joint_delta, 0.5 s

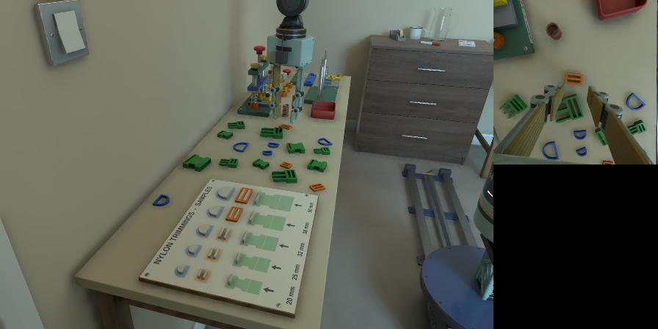R joints -2 38 103 1 39 -72, 799 30 61, 0 1 -100, -96 30 0, 50. Torso joints 20. Camera 605 1148 484, 25 -84 -48, -96 -28 1

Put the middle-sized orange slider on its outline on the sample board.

R511505504484492495500
